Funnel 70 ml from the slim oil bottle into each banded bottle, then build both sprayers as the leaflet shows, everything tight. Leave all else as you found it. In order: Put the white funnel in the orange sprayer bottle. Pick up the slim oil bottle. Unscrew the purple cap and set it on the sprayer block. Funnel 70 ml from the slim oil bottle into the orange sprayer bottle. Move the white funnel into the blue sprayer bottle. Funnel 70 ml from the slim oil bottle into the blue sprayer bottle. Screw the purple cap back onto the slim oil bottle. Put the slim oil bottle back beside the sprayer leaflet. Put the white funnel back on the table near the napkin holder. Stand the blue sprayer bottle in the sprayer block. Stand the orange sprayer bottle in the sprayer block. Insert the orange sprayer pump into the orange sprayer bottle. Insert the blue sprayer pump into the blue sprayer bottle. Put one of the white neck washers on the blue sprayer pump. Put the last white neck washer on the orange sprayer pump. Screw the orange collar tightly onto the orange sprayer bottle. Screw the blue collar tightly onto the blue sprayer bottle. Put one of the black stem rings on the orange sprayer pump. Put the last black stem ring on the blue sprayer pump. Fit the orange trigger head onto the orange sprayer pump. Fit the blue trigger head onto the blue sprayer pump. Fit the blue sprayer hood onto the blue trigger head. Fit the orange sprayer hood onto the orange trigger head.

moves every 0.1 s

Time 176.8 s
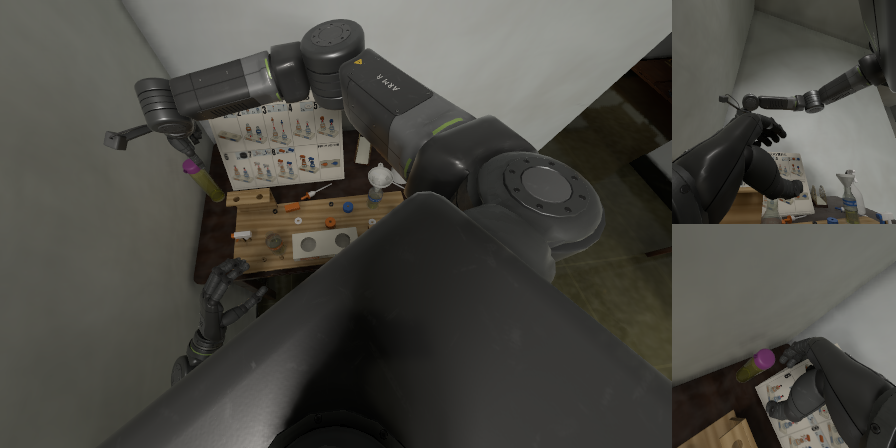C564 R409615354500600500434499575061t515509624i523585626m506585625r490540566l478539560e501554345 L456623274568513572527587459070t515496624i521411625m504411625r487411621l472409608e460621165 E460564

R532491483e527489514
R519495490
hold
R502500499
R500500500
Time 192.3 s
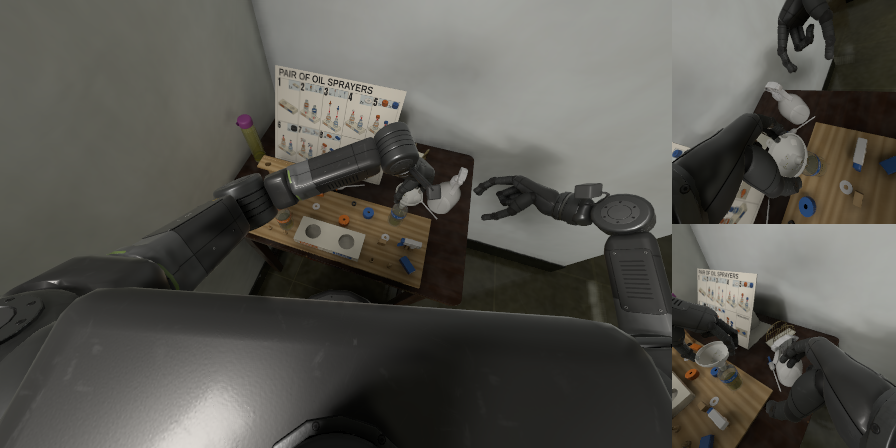C564 R595624324436577504507500600061t515509624i523585626m506585625r490540566l478539560e618601222 L550629335495600497415494448063t515491625i523413626m506413625r490460563l479461557e456596308 E504564

Lt501482499i500509500r500500497l501500497
L499498500t500488499i500506500m500508499r500500497
L499493500t500492500i500504500m500506500r500500497l500500498e500491506
L499487500t499494500i500502500m500505500r500500497l500500498e498484511
L499483500t499496500i500501500m500504500r500499498l500499498e499483511
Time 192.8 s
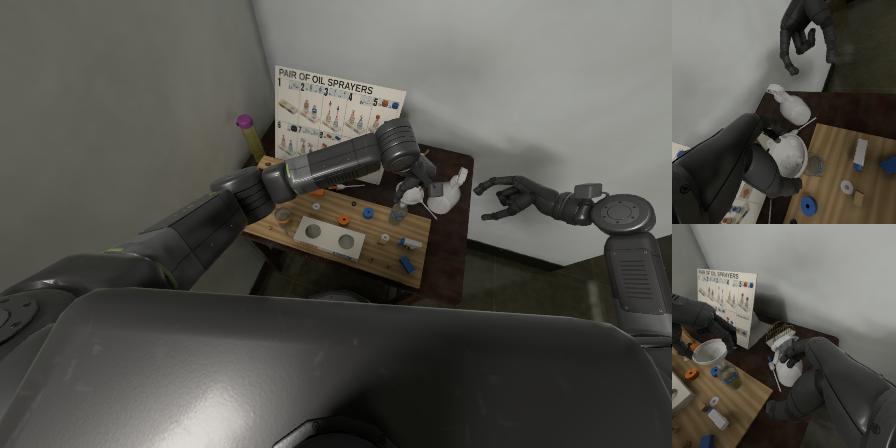C564 R595624324436577504507500600061t515509624i523585626m506585625r490540566l478539560e618601222 L550626335495600497415494448065t515493625i524413626m506413626r490460559l479461553e456593310 E504564

L499482500t500496500m500503500l500499499
L499481500t500497500i500501500r499498501l500499501
L499481500r499499502l500500502
L499487499r500500502l500500502
Lt500494500
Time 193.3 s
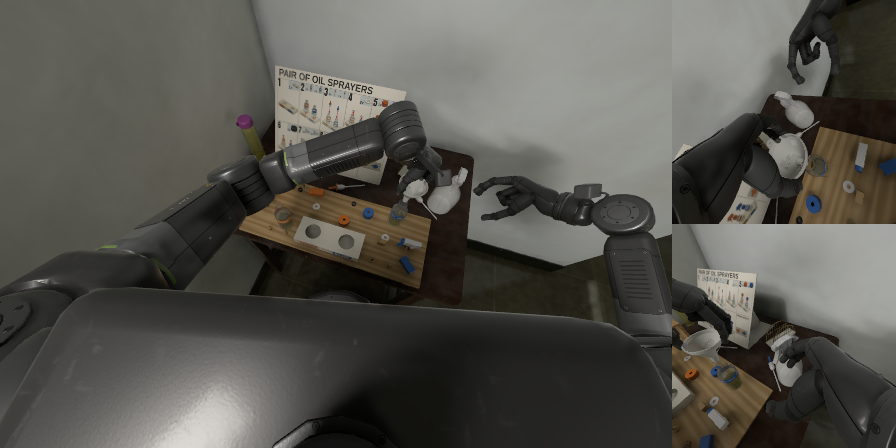C564 R595624324436577504507500600061t515509624i523585626m506585625r490540566l478539560e618601222 L550619335495600497415494448066t515494625i524413626m506413626r490459560l478460555e456589312 E504564

Lt500493500i500502500m500504499
L499499500r500499499l500500499
hold
Lt500494500
hold
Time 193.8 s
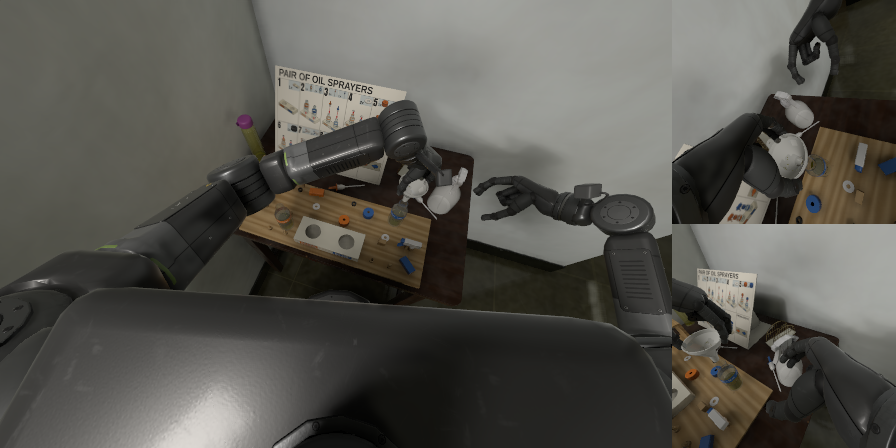C564 R595624324436577504507500600061t515509624i523585626m506585625r490540566l478539560e618601222 L550619335495600497415494448066t515494625i524413626m506413625r490458560l478460554e456589312 E504564

L498498500t500495500i500501500m500503500
Lr500500501l501500501
Lt500496500r500501501
hold
Lt500495500
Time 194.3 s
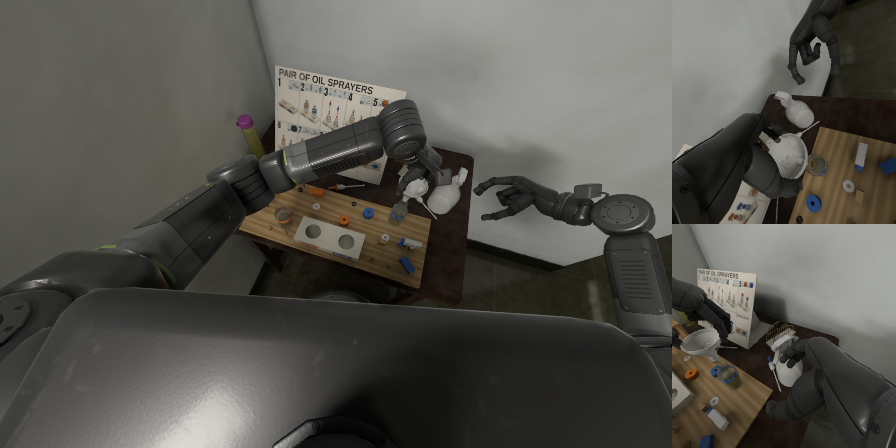C564 R595624324436577504507500600061t515509624i523585626m506585625r490540566l478539560e618601222 L550618335495600497415494448066t515494624i524412626m506413625r490459561l479460555e456589312 E504564

hold
R495495499505498500500t500506500i500495500m500494500 L495495499498500495500
R488489497515494499500t500511500i500489500m500489500 L489488498493499485500
R482483495524491499500t500512500i500489500m500488500 L483480497489498476500
R478480494530489498500t500504500i500498500m500498500 L479476497487497470500
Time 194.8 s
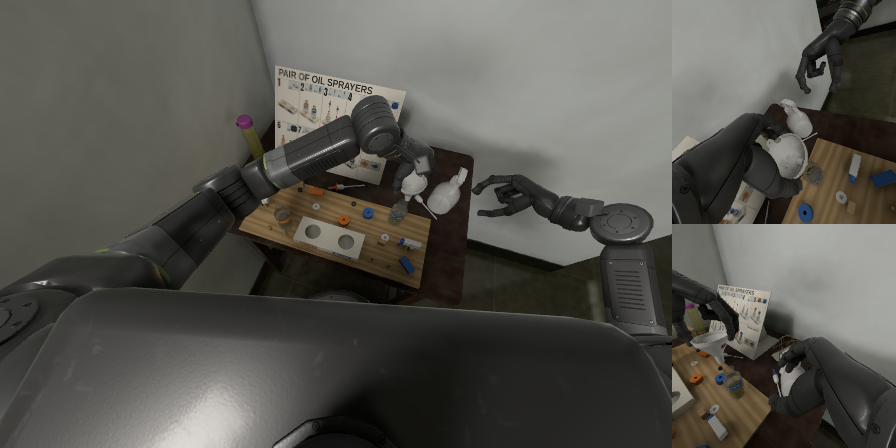C564 R591620323436575516498478598040t515519624i523574626m506574625r490540566l478539560e613605218 L547613333517598487416508447066t515494624i524412626m506413625r490459561l479460555e448593310 E504564

R477479494532488498500t501516497i499493499m500493498r500500498l501500498 L479475496486497468500
R477479494533487499500t500502500i500497500m500498500r500501500l501500500 L479476496485497467500
R477480495533487499500t500507499i500494499m500494499r500500499l500500499 L481476496485497467500
R478480495533487499500t501517495i500488497m500489497r500501498l500500498 L481476496485497467500
R477481496533487498500t500497500i501500500m500501500r500500501l500500501 L481477496485498467500
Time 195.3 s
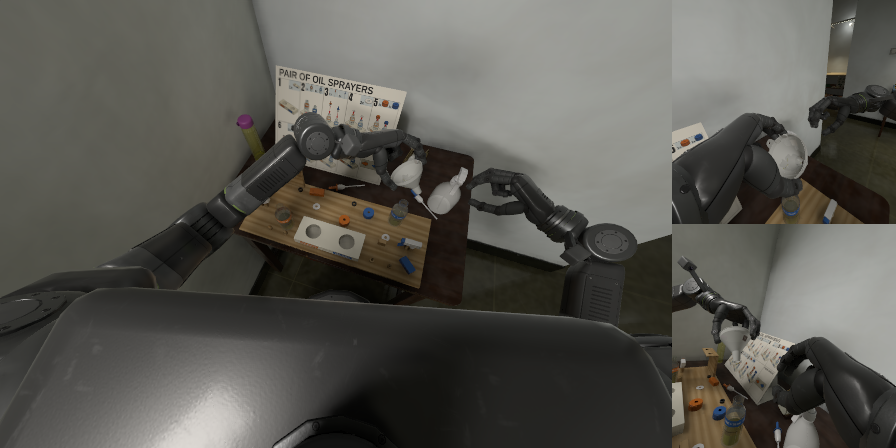C564 R580609322432561540479431569015t516535621i523564624m506565623r490541564l479539558e597617217 L540600331565569469431536437066t515494624i524412626m506413625r490459561l479460555e431607297 E504564

R477480496533487498500l500500501 L481478496485498467500t501496500i499501500r500500501l500500501
R477481496533487499500t499487503m500507502 L481478495485497467500
R478481496533487499500 L482478495485497467500
R478481497533487499500 L484479495485497468500t500496500
R478481497533487498500 L485481496486498469500
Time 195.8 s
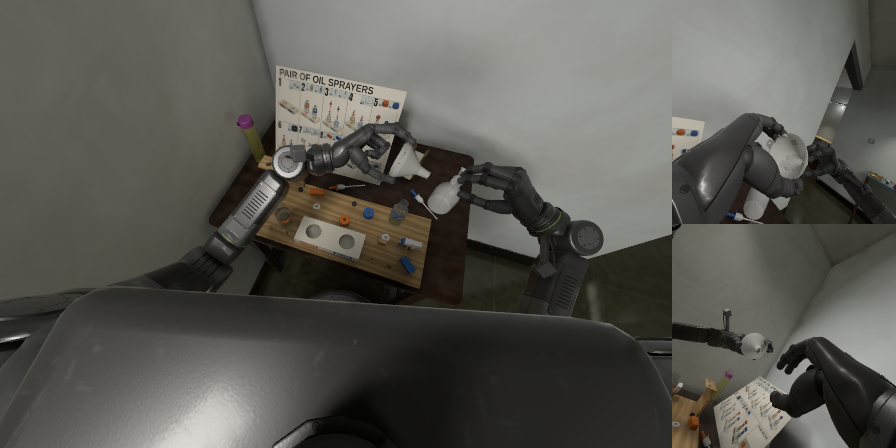C564 R570599320423536552467407516034t515522624i524571625m506571625r490540566l478539559e585625227 L532588328591517462459550424066t516494624i523412626m506413625r490459562l479460556e429620278 E504564

R478481498532487498500 L489486497490498477500e518518468
R477481498532487498500 L494492498494499487500t499496500i500501500e509508484
R477481498532487499500 L498497500498500496500e502502496
R477481499532487499500
R478481499531488498500
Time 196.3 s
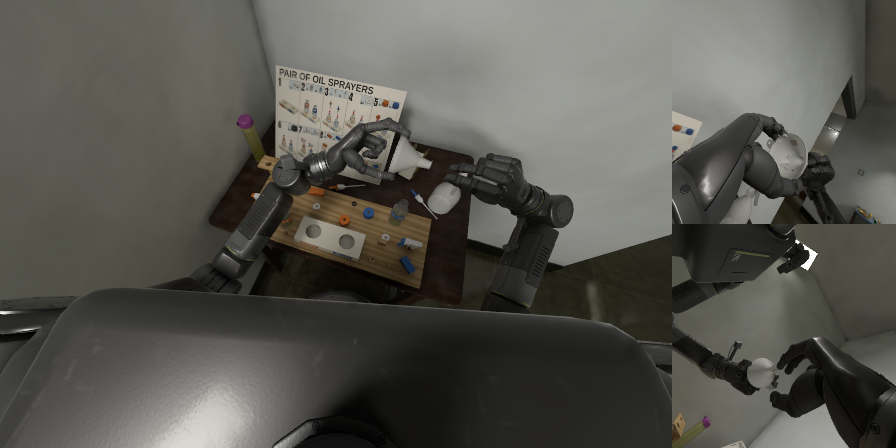C564 R558589319412510547468415458034t515522624i524571625m506571625r490540566l478539559e579627243 L530585328593500462468550420066t515494624i523412626m506413625r490459562l479460556e434625269 E504564

R480482499529489498500e502495529
R485486499522492499500e509494519 Lr500500501
R492493500511495500500e509496509
Lm501503500l500501501
R499499499500500500500
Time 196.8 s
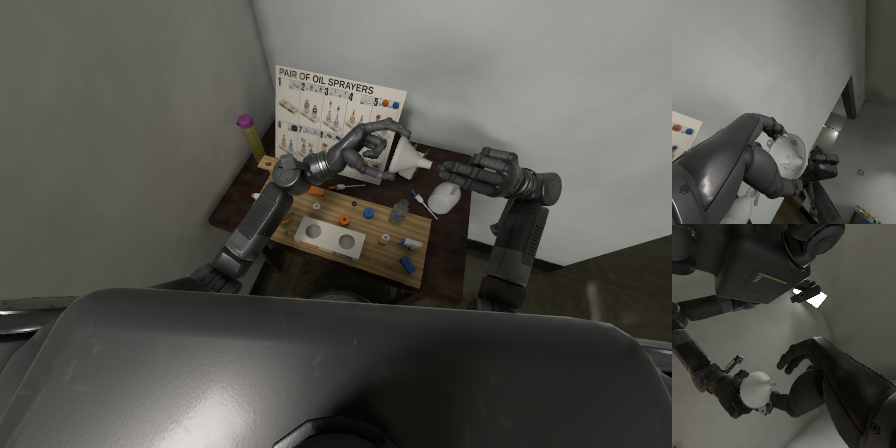C564 R553584318408500540472429435034t515522624i524571625m506571625r490540566l478539559e580625252 L530584328593500462467550420066t515494624i523412626m506413625r490459563l479460556e434625269 E504564

L499499499
hold
hold
hold
hold
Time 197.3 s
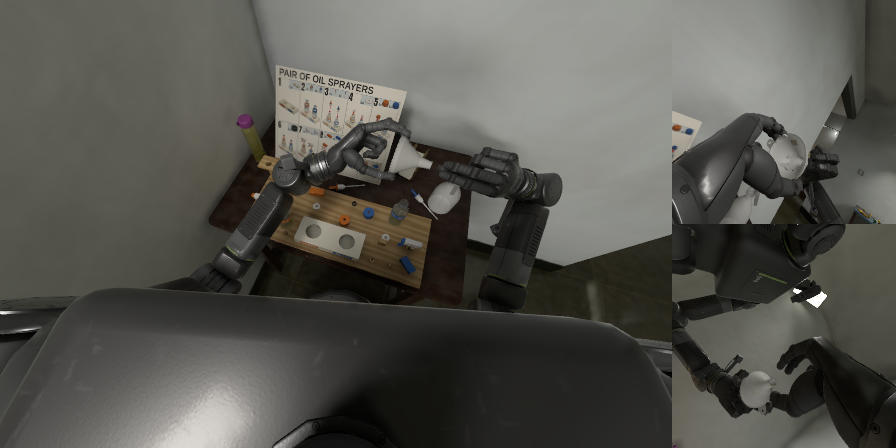C564 R554584318408500540472429435034t515522624i524571625m506571625r490540566l478539559e580625251 L530584327593500462467550420066t515494624i523412626m507413626r490459563l478461557e434625269 E504564

hold
hold
R488500505500499499500
R478500509
R474500511501499500500e495500506
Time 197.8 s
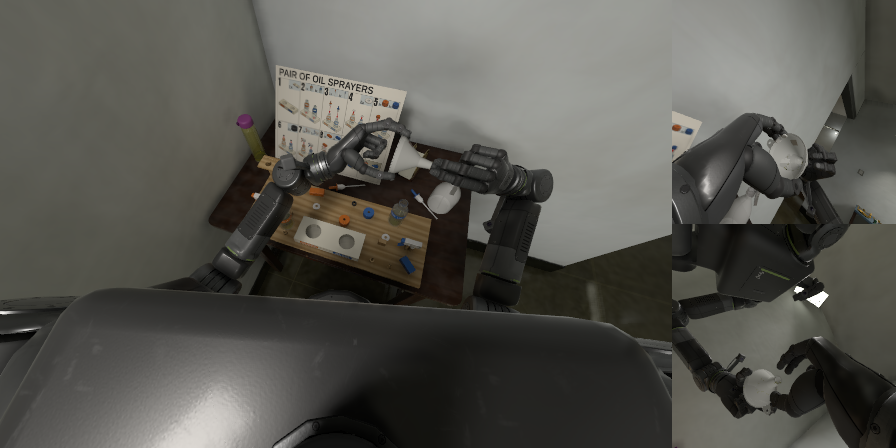C564 R548584320408500539472429435034t515522624i524571625m506571625r490540566l478539559e578625253 L530584327593500462467550420066t515494624i523412626m507413626r490459563l478461557e434625269 E504564

R479500508e503499501
R488500505500500500500e506498499
hold
hold
hold
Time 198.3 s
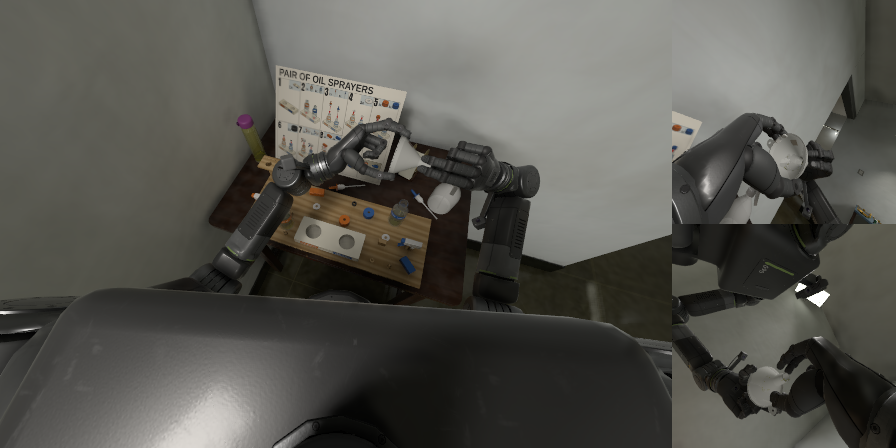C564 R544585322408500539472429435034t515522624i524571625m506571625r490540566l478539559e579625253 L530585328593500462467550420066t515494624i523412626m507413626r490459563l478461557e434625269 E504564

Rt500506500i499495500m500495500
Rt500512500i499489500m500489500
Rt500506500i500494500m500494500
Rt501510498i500496499m500496499r500500499l500500499
Rt500501500i500498500m500498500r499500500l501500500
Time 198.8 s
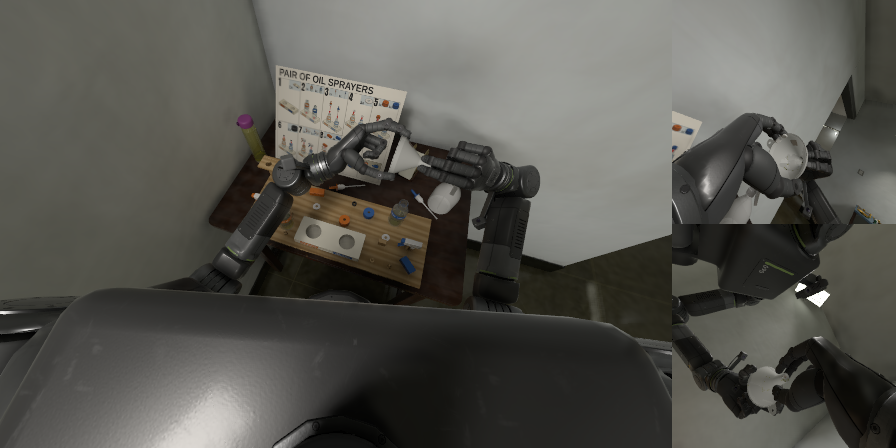C564 R544585322408500539472429435015t515533624i524562625m506563625r490540566l478539559e579625253 L530585328593500462467550420066t515494624i523412626m507413625r490459563l478461557e434625269 E504564

Rt500502500i500497500m500496500
Rt500502500i500499500m500498500
Rt502519493i499491497m500492496r500500498l500500498
Rt503531486i497485494m499486493r501500497
Rl501500497
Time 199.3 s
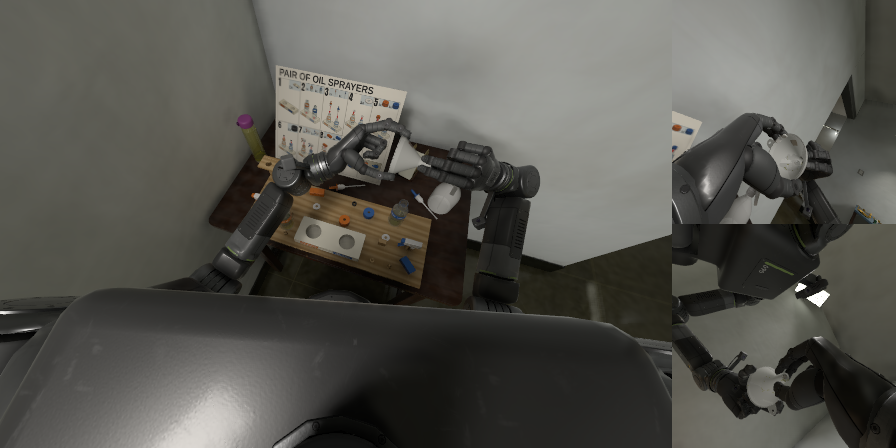C564 R544585322408500539472429435008t516537623i523560625m505560624r490540564l479539558e579625253 L530585328593500462467550420067t514494624i523412626m507412626r490459563l478461557e434625269 E504564

Rt502525489i497485494m499485493r500500497l501501497 Lt502496500i501501500m499503500
Rt503523490m500486493r500500497
Rt502521491i498486495m501487494r500500497l500500498 Lt501498500m500502500
Rt502519492i499488495m501489495r500500497l500500498 Lt499500500i499500500m501500500
Rt501517494i499489496m500491496l500500498 Lt499501500i499499500m501499500
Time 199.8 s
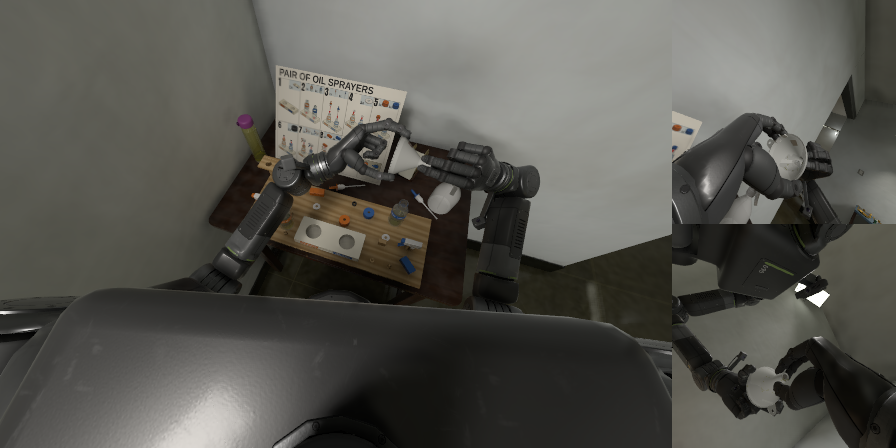C564 R544585322408500539473429435008t516537623i524560625m506560625r490540560l479540554e579625253 L530585328593500462467550420068t514495624i524412625m507412626r490459563l478461557e434625269 E504564

Rt500515495i498490497m500492497r500501497l500501498 Lt500501500i499498500m500498500
Rt500513495i498491497l500501498 Lt501502500i500497500m500497500
Rt500512496i498492498m500493497 Lt501503500i500496500m500497500
Rt501510497i499494498m500495497r499501499l500501499 Lt501508500i500492500m500492500r500500501l500500501
Rt501509497m500494497r499501499 Li500494500r500500502l500500502
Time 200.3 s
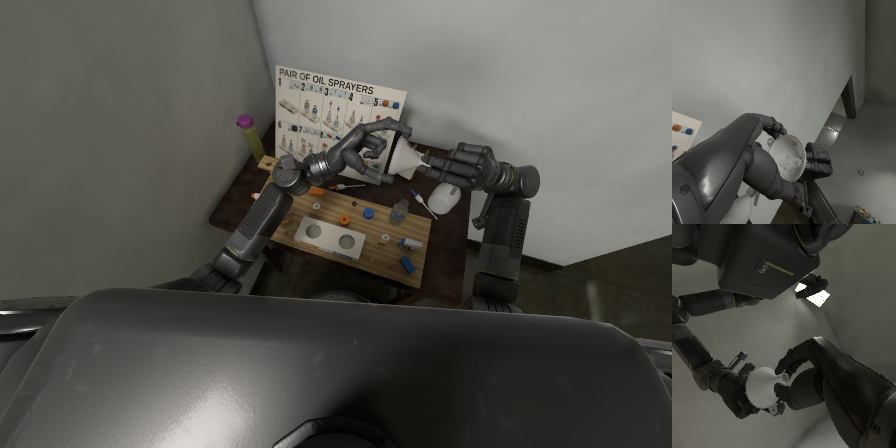C564 R544585322408500539472429435009t514536624i524559625m506560625r490541557l478541551e579625253 L530585327593500462467550420081t515501624i523405626m507405626r490459563l478461557e434625269 E504564

Rt501508497i499495498m500495497
Rm500495498r500501499 Lr500500502
R503499498t502509497 L497499501l501500501
R509499495t502513496i498494498m499493497r500501499 L493499503r500501501
R515499493t503516494i498492497m499492496 L489499504
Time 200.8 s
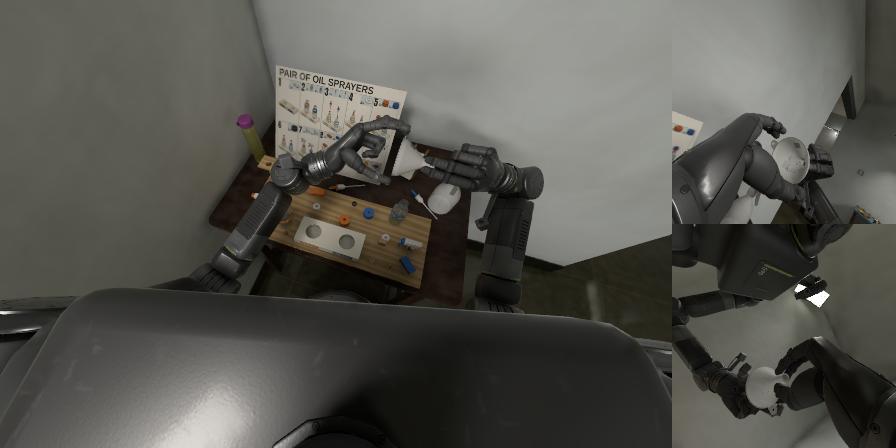C564 R547585321408500539472429435009t515536623i523559625m506560624r490543556l478542551e580625252 L529584328593500462467550420086t515504624i523403626m507403626r490460566l479461559e434625269 E504564

R517499492 L487500505
R513499494t503516494i499491497m500491496 L490500504
R506499497t503517494 L494500502
Ri498490497
L499499500
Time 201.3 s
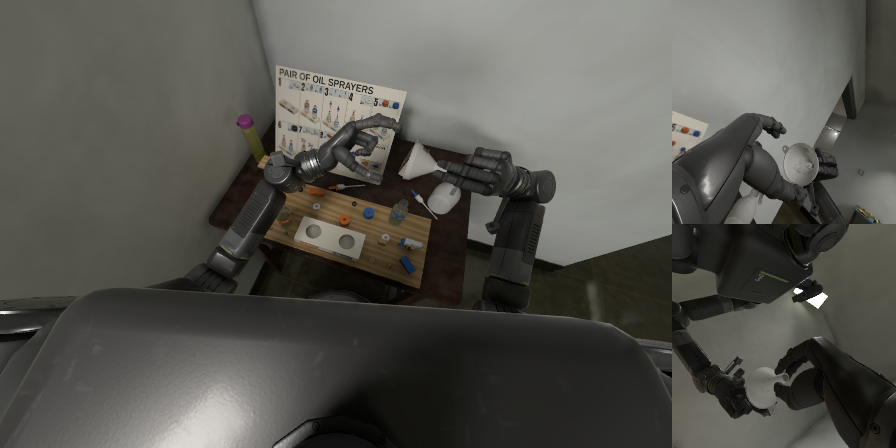C564 R551585319408500539472429435008t515536623i524559625m506560624r490543556l478542551e583625251 L526585329593500462467550420087t515504624i523403626m507402626r490460566l479461559e432624269 E504564

Rt502515495i498491497
R501500501499501500500t502512496i498492497m500493497
R506504509494507501500t502511496
R512509518487514502500t502510497i499493498m500494498
R518514527481520503500i499494498m500495498
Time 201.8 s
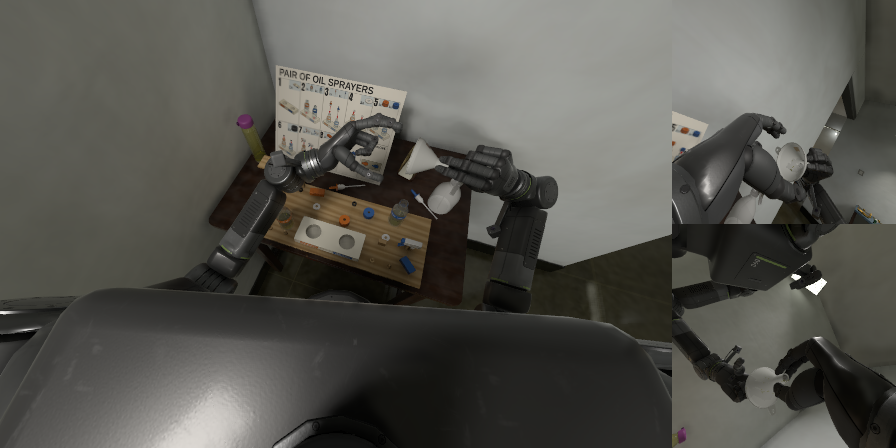C564 R555587324413503549467422447009t515535623i524559625m506559625r490543556l478542551e582625249 L526585330593500462467550420087t515504624i523403626m507402626r490460566l479461559e432624269 E504564

R521516532477524504500
R522517535476526504500t501510497
R522516535475527504500t501509497i499495498m500496498
R522516535476526504500t501508498e501502483
R522516536476526504500e503500486
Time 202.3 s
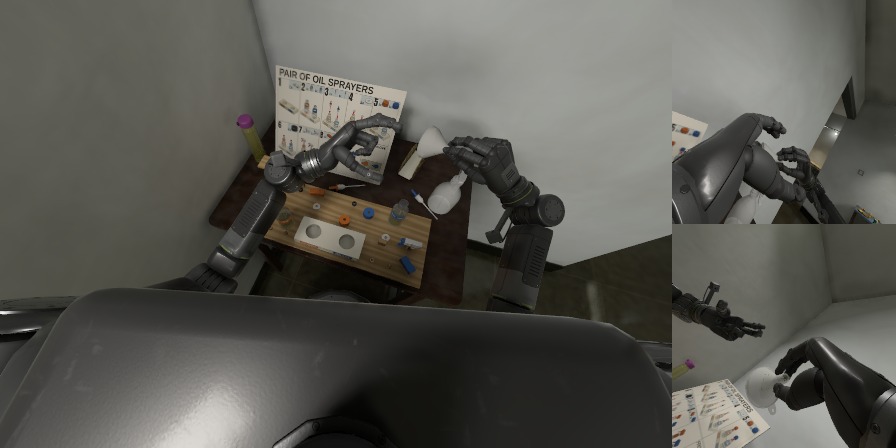C564 R567597342439525576461408498009t515535624i524559625m506559625r490543556l478542551e581626241 L526584330593500462467550420087t515504624i523403626m507402626r490460566l479461559e432624270 E504564

R522516537475527503500t501509497
R522515537475527503500
R521515537476526503500
R521515536477525504500t501510497i499494498m500495498
R519512534479524503500t502512497m500494498e516493512
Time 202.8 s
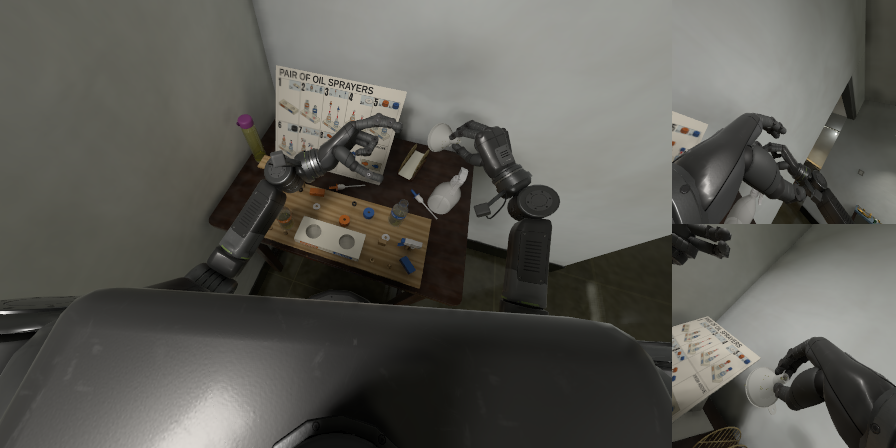C564 R579606360471555578476417550009t515535624i524559625m506559625r490543556l478542551e589624239 L526585330593500462467550420087t515504624i523403626m507402626r490460566l479461559e432624270 E504564

R518510532481522503500t502512496i499493498m500494497e496500523
R517510532481522503500e473506536
R519513536478524503500t501510497i499494498m500495497
R520515538476526503500t501508498i499495498m500495498e462498555
R522518539475527504500e478489556
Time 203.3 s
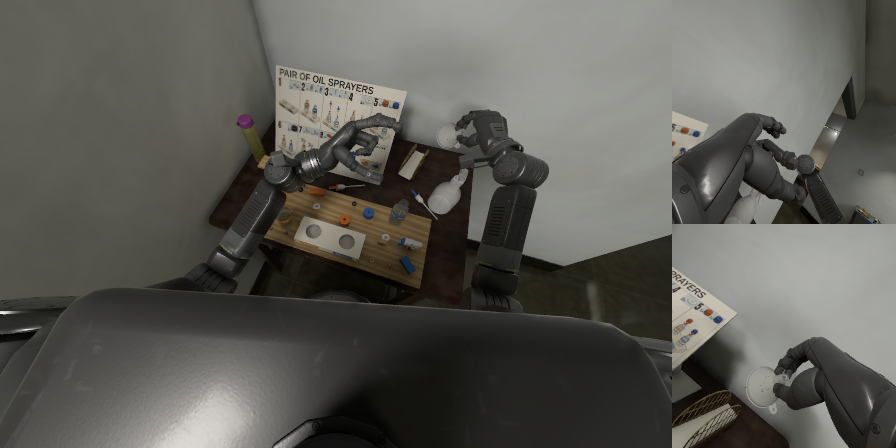C564 R590614377494579560506440580009t515535624i524559625m507560625r490543556l478542551e579624257 L526584330593500462467550420087t515504624i523403626m507402626r490460566l479461559e432624269 E504564

R523522537475527503500m499496498e495481552
R524527533475527503500t501508498i499496499e504476549
R523531528475527503500t501507498e504472547
R523538523475527503500m500497499e502470546
R522543518477525503500i499496499e497468544
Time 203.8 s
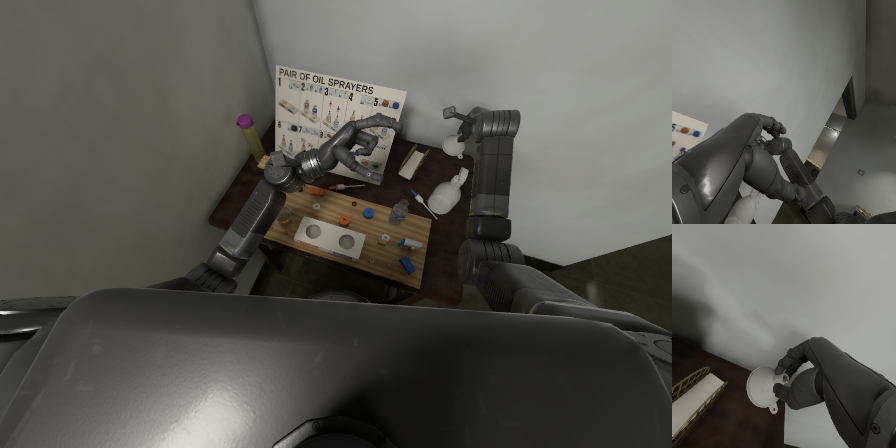C564 R602631390507597522547478586009t515535624i524559625m506559625r490543556l478542551e578612281 L526584329593500462467550420087t515504624i523403626m507402626r490460566l479461559e432624269 E504564

R518547514480521502500t501506498e500468538
R512545509485516501500t501505498e500471530
R508539504492509500500i499497499m500497499
R503529500
R500515498t502508498i499496499
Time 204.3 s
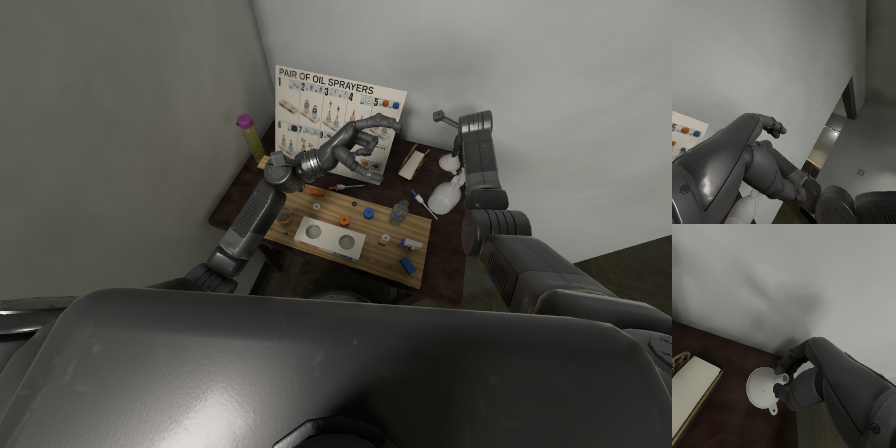C564 R607651392507600503562493578010t515535624i524559625m506559625r490543556l478542551e578602293 L526585329593500462467550420087t515504624i523403626m507402626r490460566l479461559e432624269 E504564

Rt502510497i499494498m500495498
R499499499t502511497
Ri499493498
R499499500t501510497
R498503499t501509498i498494498
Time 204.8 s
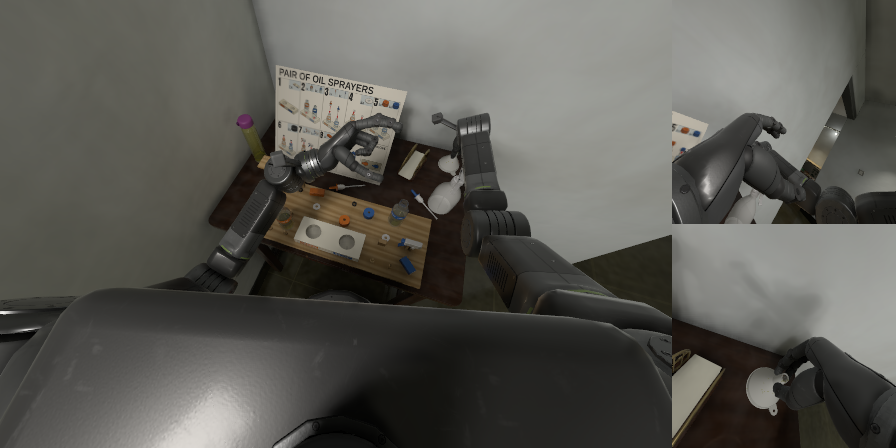C564 R607652392507600503562493578009t516535624i524559625m506559625r490543556l478542551e578602293 L526585329593500462467550420087t515504624i523403626m507402626r490460566l479461559e432624269 E504564

R497509498500500501500t501507498i498495498m500496498
R497512498t501506499i499496499m500497499
R499510499t501505499i499497499m500498499
R500505499r500500501
Rt500503499i499497499m500499499l500500501 L499499499
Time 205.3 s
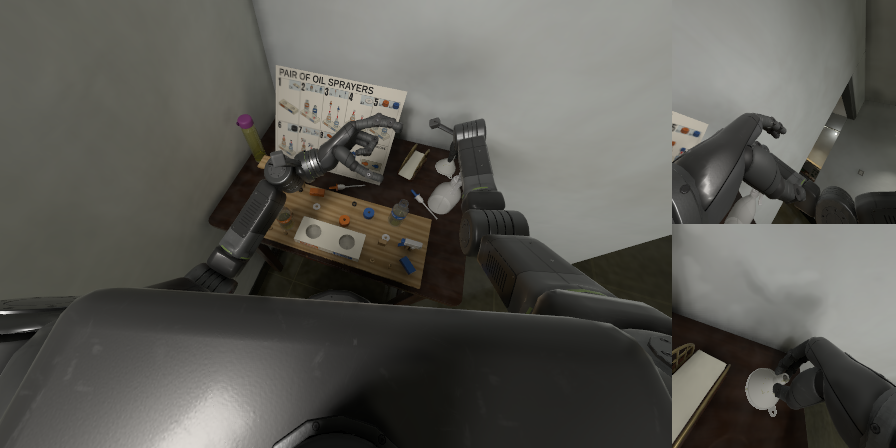C564 R606656392506600504562493578010t515535624i523560625m506560625r490543556l478542551e577602293 L526584329593500462467550420087t515504624i523403626m507402626r490460566l479461559e432624269 E504564

Rt500501500i500499500m500499500
Rt500499500i501500500m500500501r500500499l500500499
Ri500501500m500501500l500500499
Rt500498500i500502500m500502500
Rt500498500i500503500m500503500
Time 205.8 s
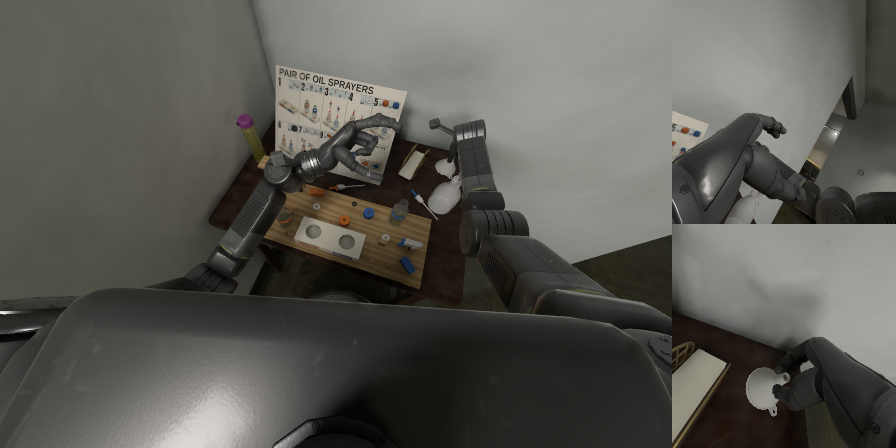C564 R606657392506600503562493578014t515532624i524562626m506561625r490542556l478542551e577602293 L526585329593500462467550420087t515504624i523403626m507402626r490460566l479461559e432624269 E504564

R499499499t500495500i500505500m500505500l501500501
Rt500492500i500508500m500508500r500499502l501498503
Rr500498506l501498505
Rt500495500r500499505l500499503
Rl500500502
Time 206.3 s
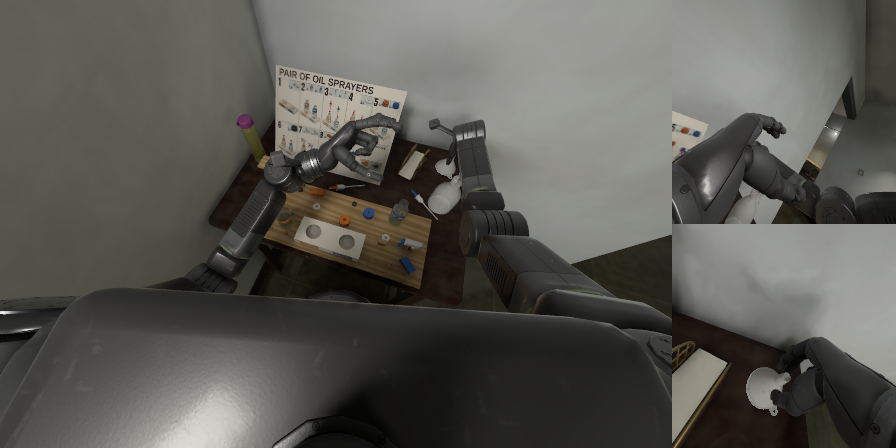C564 R606657392506600503562493578030t515524624i524570626m506570625r490541561l478540555e577602293 L526584329593500462467550420087t515504624i523403626m507402626r490460566l479461559e432624269 E504564

Rr500501504l500500502
hold
R499492499r500500502
R499484499r500500502l500500502
R499478498r500499501
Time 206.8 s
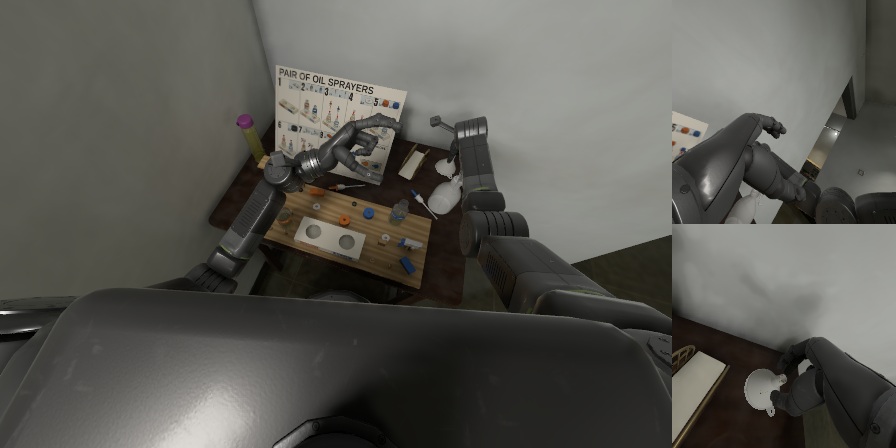C564 R606653392506600503562493578031t515524624i524570626m506570625r490541565l478540558e577603292 L526585329593500462467550420087t515504624i523403626m507402626r490460566l479461559e432624269 E504564

R498477498
R498483498r500499501l501500501
R499492499
hold
Rl500499501
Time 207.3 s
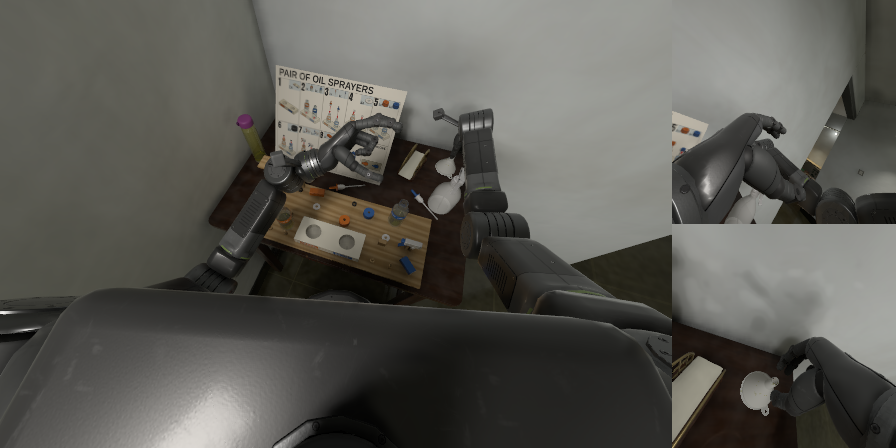C564 R605648391506600503562493578031t515524624i524570626m506570625r490540566l479540559e578603292 L526585329593500462467550420087t515504624i523403626m507402626r490460566l479461559e432624269 E504564

hold
hold
hold
R499498499
hold
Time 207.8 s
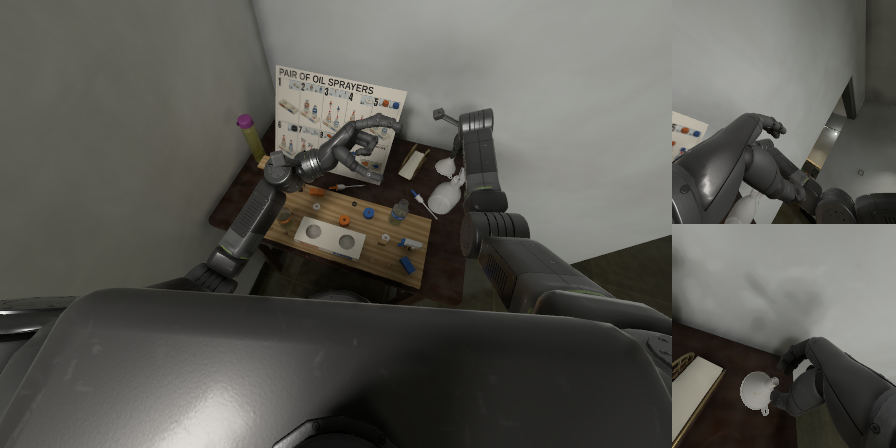C564 R605648391506600503562493578031t515524624i524570626m506570625r490540566l478539560e578603292 L526584329593500462467550420087t515504624i523403626m507402626r490460566l479461559e432624269 E504564

hold
R492491490499494500500t500499500i500501500m500502500 L490499499
R483482481499486500500t500493500i500507500m500507500 L480499500
R474474471499478501500t500488500i500512500m500512500 L469499500
R467470465499473501500t500484500i500515500m500515500 L463499500
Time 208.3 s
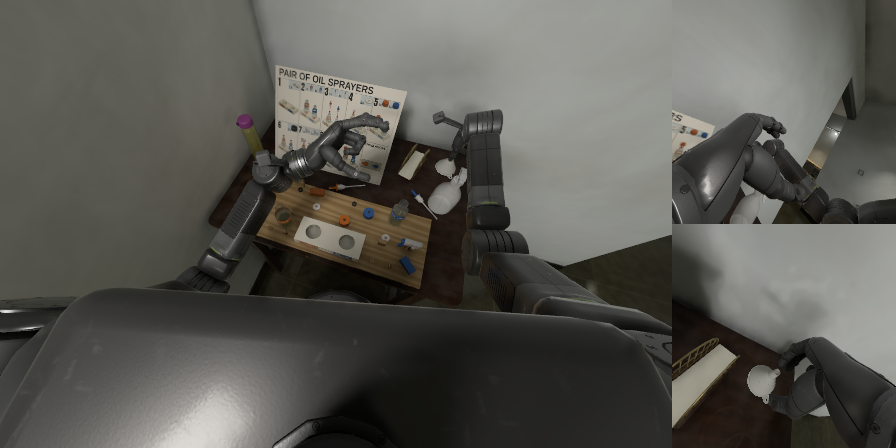C564 R598641384505600504545494589049t515515625i524579626m506579625r490540566l478539560e579609285 L517584330593500462467550420086t515504624i523403626m507402626r490460566l479461559e428624267 E504564

R464470460498470501500 L464499500
R462474459498468501500 L472499501
R461479458498467501500 L484499501
R460485457498466501500
R458491456497465501500
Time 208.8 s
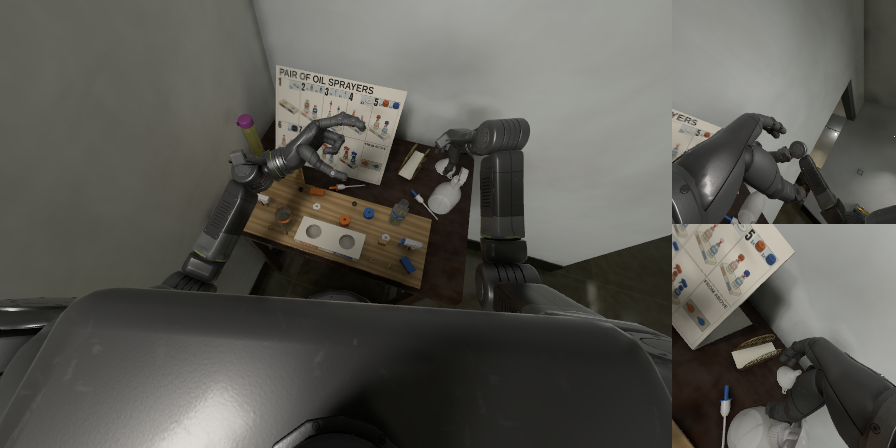C564 R580631364503600504493497600066t515506624i524587626m506587625r490540566l478539560e587616270 L508585330593500462467550420087t515504624i523403626m507402626r490460566l479461559e422623265 E504564

R458498456497465501500
R458505456498465501500
R459511456498465502500
R459515457498466502500
R460516458497467501500
